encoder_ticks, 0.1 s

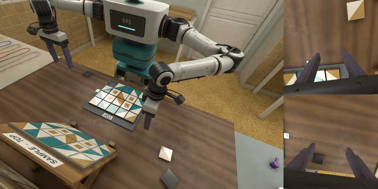R joints 103 60 -91 118 -79 96 -121, 390 -254 129, 0 0 -100, 0 -100 0, 90. L joints 89 58 -89 102 -90 90 -43, 459 293 57, 0 -1 -100, 100 4 0, 62. Torso joints 351. Base. Camera 792 361 555, -66 -24 -71, -42 90 9
3217,2729,1012,3392,1144,3136,669,90,3065,2703,1033,3212,1026,3074,1560,62,351,0,0,2048

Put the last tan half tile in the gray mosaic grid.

3217,2729,1011,3392,1144,3137,668,90,3060,2705,1038,3104,1018,3074,1456,62,351,0,0,2048
